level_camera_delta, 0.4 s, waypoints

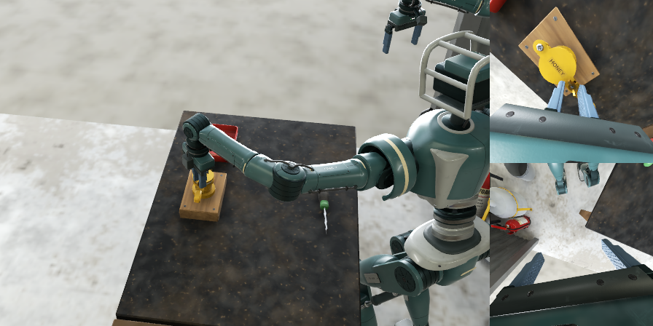R 529 988 1652, 0 100 0, -88 0 -48, 110. L -110 1218 1238, 1 100 1, 54 1 -84, 26. Base. Camera 2204, 1 68 73, 100 -2 0

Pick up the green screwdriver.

R500500500 L567471509482544494530 B500500500
